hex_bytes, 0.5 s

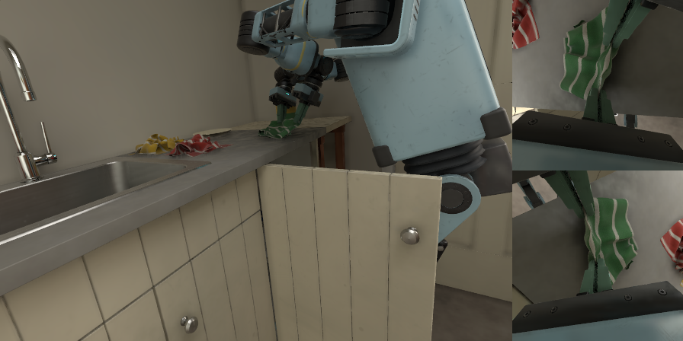R 90 102 1089, -19 88 -43, -74 -42 -53, 3. L 145 102 1012, -47 88 -7, 73 43 54, 4. Base. Camera 1064, -3 26 96, 99 12 0

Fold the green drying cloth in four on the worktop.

7BE6D085C8E47FC837F2F81D92E86A70F7F97C2FEF800800800
